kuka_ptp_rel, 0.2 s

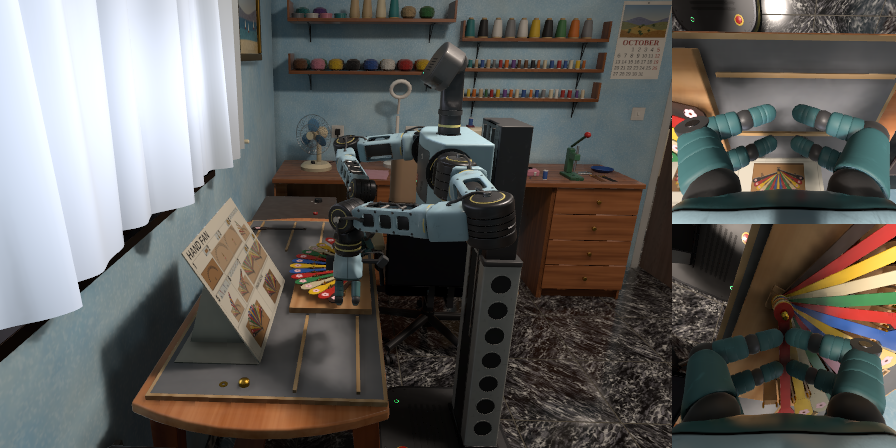R joints 83 22 -104 125 67 -78 77, 313 -4 71, 12 6 -99, 86 48 14, 1, tips 19 -8 108, 19 9 109, -19 10 108, -19 -9 107. L joints 93 97 -104 133 82 -82 -54, 324 360 113, 0 0 -100, 0 100 0, 13, tips 19 15 109, 19 -15 109, -19 -15 109, -19 15 109. Torso joints 684. Base. Camera 320 1376 662, 3 -95 -32, -100 -3 1

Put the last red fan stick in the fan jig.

R: GRIP(0.0)
R: SET_index({index_x 0.0, index_y 3.0, index_z 2.5})
R: SET_middle({middle_x 0.0, middle_y 2.7, middle_z 2.3})
R: SET_ring({ring_x 0.0, ring_y -2.9, ring_z 2.1})
L: PTP_REL {A1 0.01, A2 0.05, A3 0.00, A4 0.05, A5 -0.01, A6 0.00, A7 0.00}
